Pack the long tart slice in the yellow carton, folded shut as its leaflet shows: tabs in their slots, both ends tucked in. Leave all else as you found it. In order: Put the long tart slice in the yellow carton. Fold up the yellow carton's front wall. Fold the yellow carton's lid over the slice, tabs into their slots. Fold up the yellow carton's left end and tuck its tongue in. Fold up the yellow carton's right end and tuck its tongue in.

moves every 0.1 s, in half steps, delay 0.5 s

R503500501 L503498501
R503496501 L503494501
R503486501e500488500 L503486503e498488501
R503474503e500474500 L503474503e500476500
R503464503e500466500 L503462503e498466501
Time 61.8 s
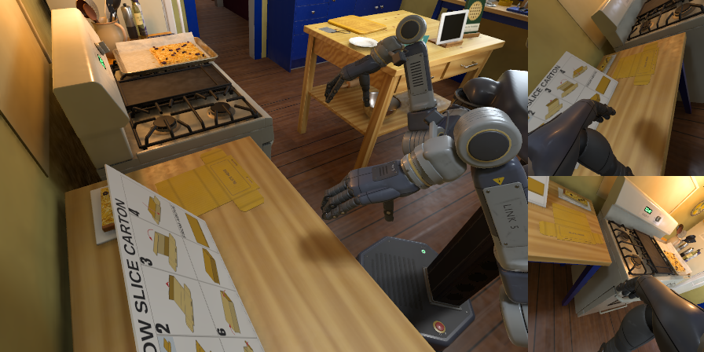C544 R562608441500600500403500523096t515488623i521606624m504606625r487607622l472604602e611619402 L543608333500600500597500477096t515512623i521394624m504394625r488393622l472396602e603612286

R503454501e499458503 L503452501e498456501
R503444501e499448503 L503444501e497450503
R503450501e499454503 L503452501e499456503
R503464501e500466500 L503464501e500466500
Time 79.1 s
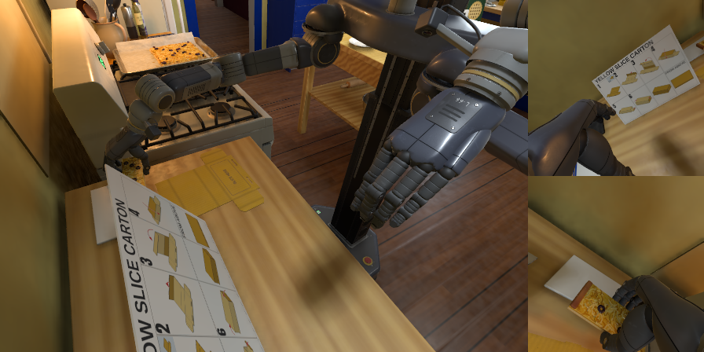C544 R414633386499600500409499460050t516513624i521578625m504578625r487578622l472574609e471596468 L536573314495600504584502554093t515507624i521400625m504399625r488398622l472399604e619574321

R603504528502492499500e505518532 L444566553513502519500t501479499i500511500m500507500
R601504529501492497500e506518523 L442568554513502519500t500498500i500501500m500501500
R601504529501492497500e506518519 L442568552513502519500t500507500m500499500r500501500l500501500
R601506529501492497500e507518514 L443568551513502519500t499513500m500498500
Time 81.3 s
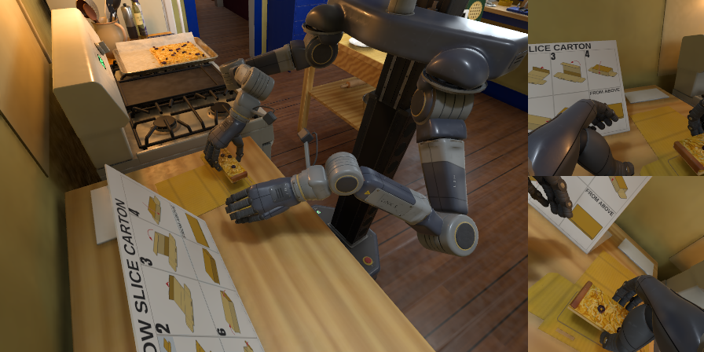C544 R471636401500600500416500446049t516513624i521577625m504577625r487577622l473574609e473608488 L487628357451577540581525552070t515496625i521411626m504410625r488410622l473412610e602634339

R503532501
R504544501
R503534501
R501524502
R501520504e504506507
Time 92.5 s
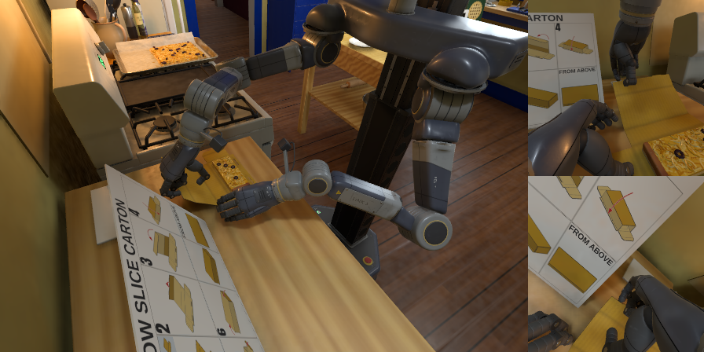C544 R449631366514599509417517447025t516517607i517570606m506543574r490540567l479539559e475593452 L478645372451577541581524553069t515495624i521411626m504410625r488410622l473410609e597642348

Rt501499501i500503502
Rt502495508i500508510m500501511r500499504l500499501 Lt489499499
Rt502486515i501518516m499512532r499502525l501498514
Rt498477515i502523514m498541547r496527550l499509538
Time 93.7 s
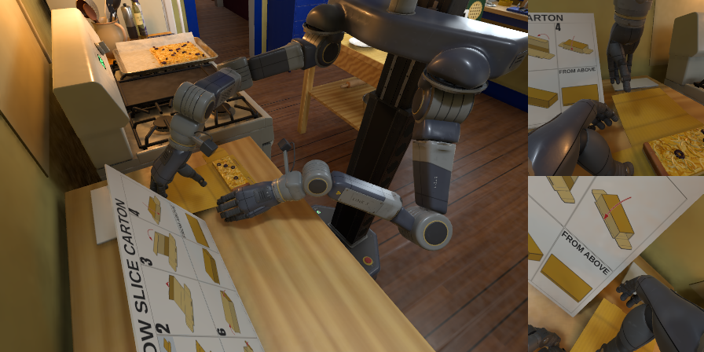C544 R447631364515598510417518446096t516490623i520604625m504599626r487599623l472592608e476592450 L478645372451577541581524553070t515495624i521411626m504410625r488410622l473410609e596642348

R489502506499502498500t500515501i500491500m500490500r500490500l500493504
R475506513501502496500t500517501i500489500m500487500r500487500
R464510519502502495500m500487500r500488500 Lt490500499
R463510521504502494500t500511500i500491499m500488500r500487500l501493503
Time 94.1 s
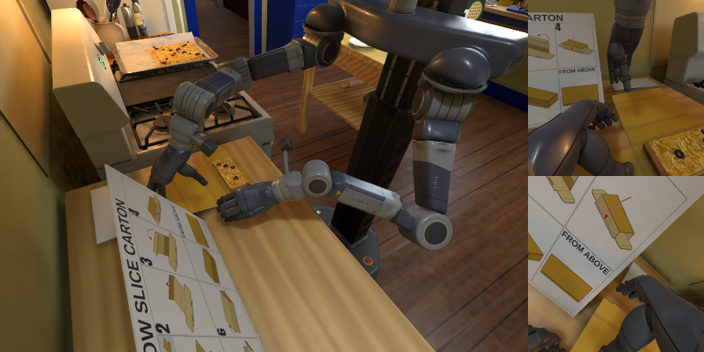C544 R447631364514598510417518446096t515487623i521604625m504606625r487607621l472602603e476592450 L478645372451577541581524553070t515495624i521411626m504410625r488410622l473410609e596642348

R465510521504500494500t500513500i500488500m500488500r500487500l501492503
R466512518502500495500t500506500i500487500m500488500r500488500l500490502 Lt491500499
R472514516503502497500t500504500i500494500m500495500r500495500l500488501
R481518513t500503500i500496500m500495500r500495500l500495500
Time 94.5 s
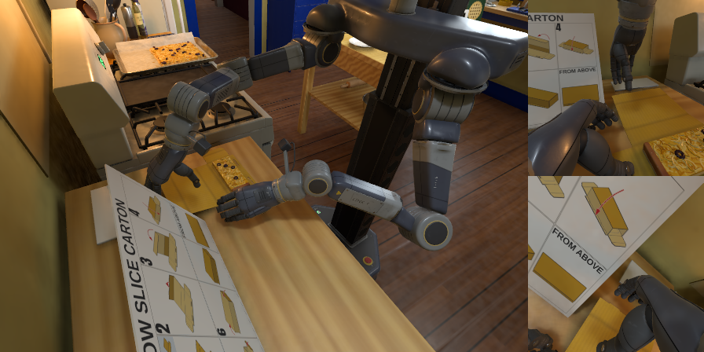C544 R442632367517598510417520448075t515503624i521592625m504594625r487595621l472596607e476592450 L478645372451577541581524553070t515495625i521411626m504410625r488410622l473410609e596642348

R490520508502500499500m500497500l500497499 Lt491500499
R494522506t500499500i500499500m500499500l500499500
R499520503t501509499i500494500m500497500e500504500
R501520504t500501500i501500500m500500501l500499500e499506504 Lt491500499
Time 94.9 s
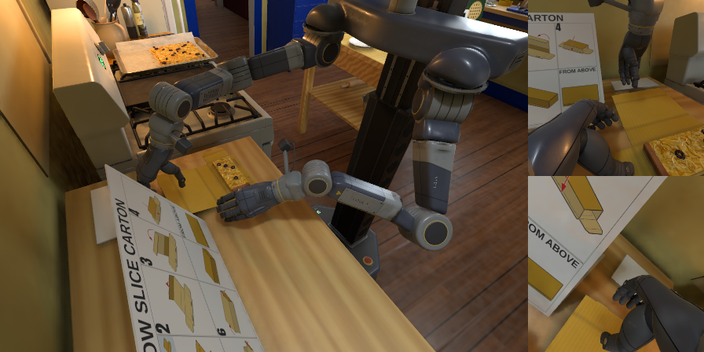C544 R435635371521597513418525449053t515512624i521579625m504581625r487581621l472584610e476592449 L478645372451577541581524553070t515496625i521411626m504410625r488410622l473410609e596642348

R503520503t501511499i500495500m500497500e499508504
R503520501t500497500i500502500m501500500
R501520502m500500499
R501520504m500501500
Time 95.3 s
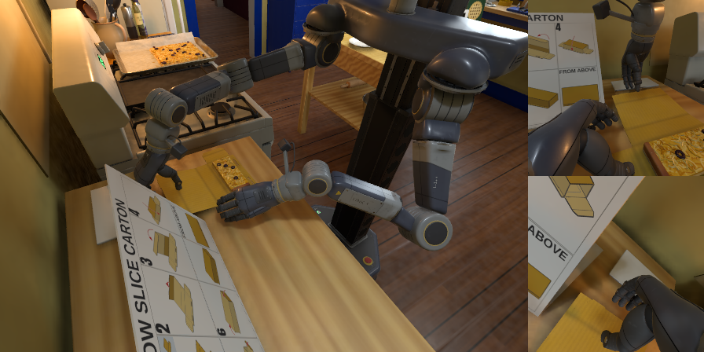C544 R434640372522597514418526449048t515515624i521577625m504578625r487578621l472580609e476593450 L478646372451577541581524553070t515496624i521411626m504410625r488410622l473410609e596642348

R514514510
R532506521 Lt491501499
R534496524494500508500
R522486516486500520500
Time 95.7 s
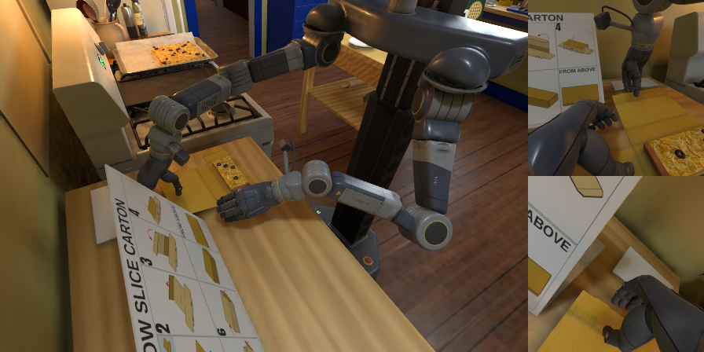C544 R434644372522597514418526449043t516519624i521576625m504577625r487578621l473580609e476595450 L478646372451577541581524553070t516496624i521411626m504410625r488410622l473410609e597642348

R514478510482500527500
R514476510483500529500
R516478509481500530500e493512547
R516482509481500530500l500498500 Lt491500500
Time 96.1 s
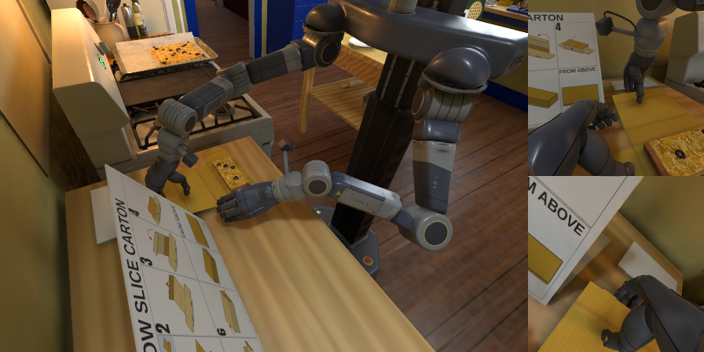C544 R439645375519597512417522449046t515516624i521577625m504578625r487578621l472581609e474600458 L478646371451577541581524553070t516496624i521411626m504410625r488410622l473410609e597642348

R516486509481500530500
R516492509483500529500l500497500
R516496509483500529500
R517500511481500530500l500496501
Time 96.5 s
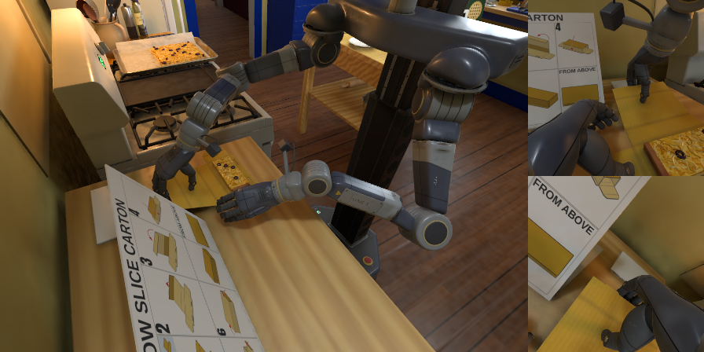C544 R441641377496600498415496448046t515516624i521577625m504578625r487578621l472581609e472604470 L478646371451577541581524553071t516496624i521411626m504410625r488410622l473410609e596642348

R519504512480500528500t499500501l501495501e515534531
R521508512482502527500e515532526
R522514514485502524500l501493501
R524518513489500518500l501492501
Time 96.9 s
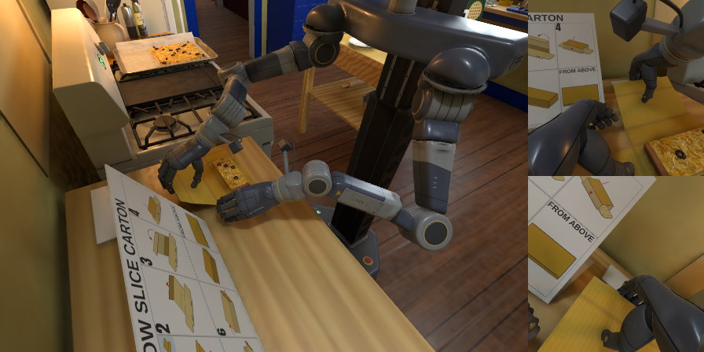C544 R444637378473595484419469450046t515516624i521578625m504578625r487578621l472582609e473609478 L478646371451577541581524553070t516496624i521411626m504410625r488410622l473410609e596642348

R524516513493500511500i500497500l501491501
R521514512
R518516511501502497500i500499500l501494500
R517518511504502494500l501497500 Lt492500500
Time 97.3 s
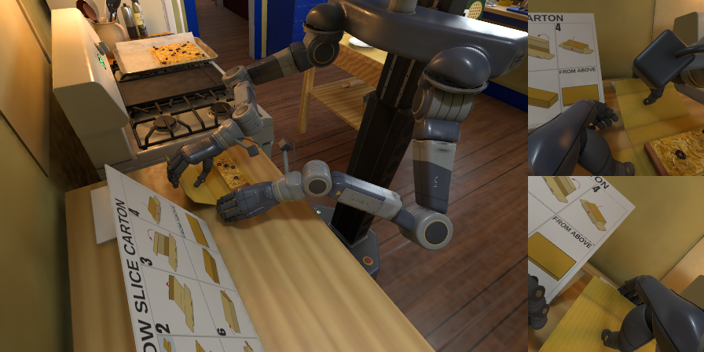C544 R447637380454584472428446456047t515516625i521579625m504578625r487578621l472583609e477616485 L478646371451577541581524553070t516496624i521411626m504410625r488410622l473410609e597642348

R511516509504500494500m500498500
Ri500496500l500503500
Rt501500500i500495500m500495499l499505499
Ri501495500m500495499 Lt491500499
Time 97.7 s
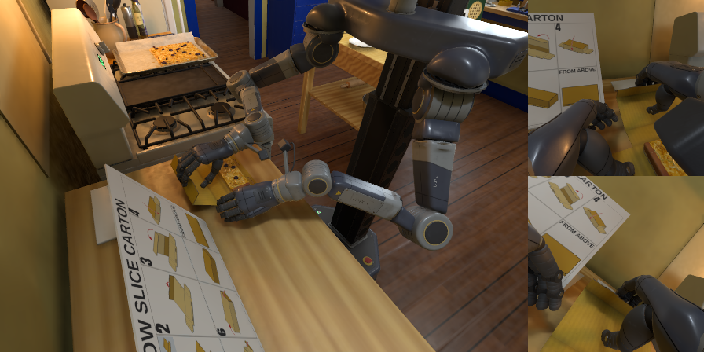C544 R451639383450581469431441458048t515516625i521579626m504579626r487579621l473576610e479621487 L478646371451577541581524553070t516496624i521411626m504410625r488410622l473410609e597642348

R487492494508502491500
R469474483516502478500i500495500m500495499e471452465
R466472476518500473500i500496499e469444460
R479486476515498476500m500499499e480458460
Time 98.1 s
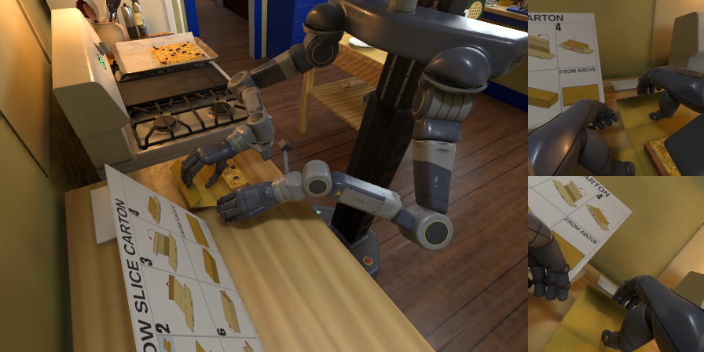C544 R453641383452582470430443457049t515516625i521579626m504580626r487578621l473577610e480621488 L478646371451577541581524553070t516496625i521411626m504410625r488410622l473410609e597642348

R488500477514500478500i500500499m500501500
R488504479514500478500m500502501
R488504479514500478500i499502501m500502501
R488502479514500478500i500502500 Lt492500499
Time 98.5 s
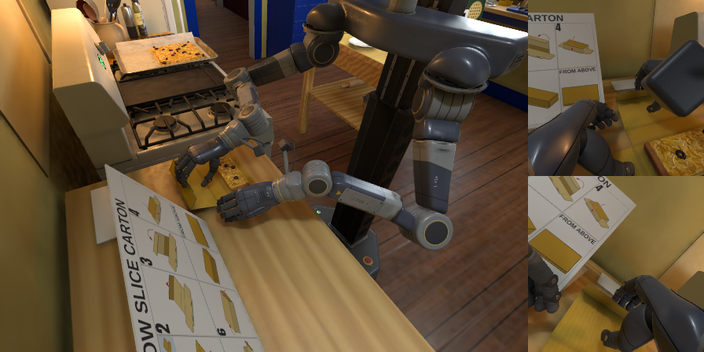C544 R448637381464590478423457453044t515516625i521575626m504575625r487578621l472579609e475614482 L478646371451577541581524553070t516496625i521411626m504410625r488410622l473410609e597642348

R494506477515500476500t500495500i500507501m500506500r500505500l501503500
R501510478516500473500i500506500
R504512480517500471500l500503500
R504512482519500470500l500503500
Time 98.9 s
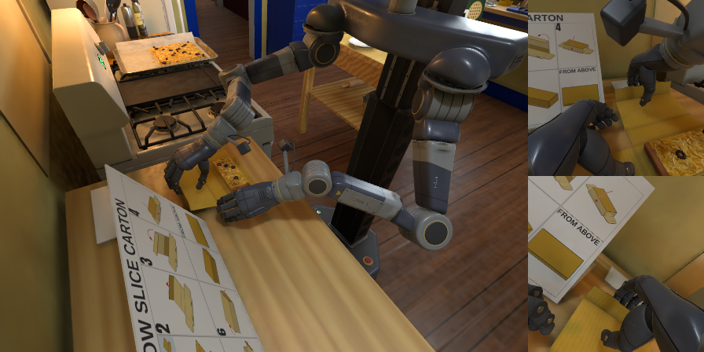C544 R446638376480597488417476449045t515516625i521575625m504577625r487578621l472579609e473608474 L478646371451577541581524553070t516496625i521411626m504410625r488410622l473410609e596642348

R504512480519500470500e512470443
R506514479517500471500
R504510486512500479500
R502504495506500492500 Lt491500500
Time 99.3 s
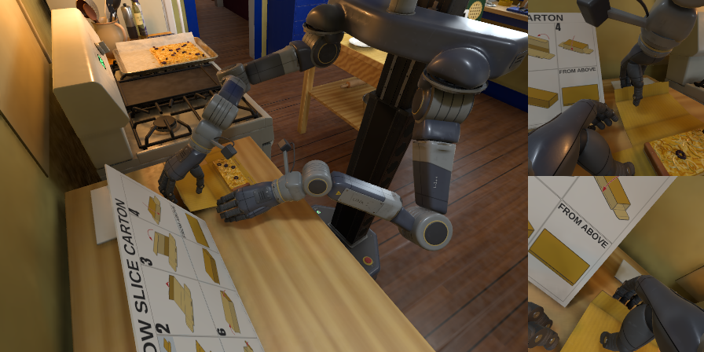C544 R447640371501600500415501448055t515512625i521582625m504582625r487582621l473582609e474603463 L478646371451577541581524553070t516496624i521411626m504410625r488410622l473410609e596642348

hold
hold
R499502504501502497500
R509508508507502489500
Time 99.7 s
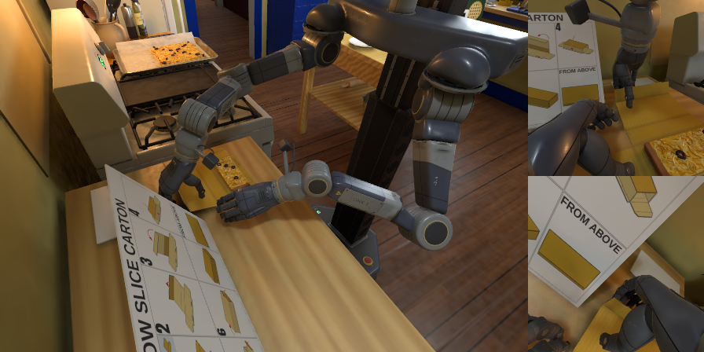C544 R449643367522597513418525449056t515511625i521582625m504583625r487583621l473585609e477598451 L478646371451577541581524553070t516496624i521411626m504410625r488410622l473410609e597642348

R520510510512502481500
R523506511512502481500
R519498512507500485500t500499500i500501500m500501500r500501500l500501500
R515480512505500490500
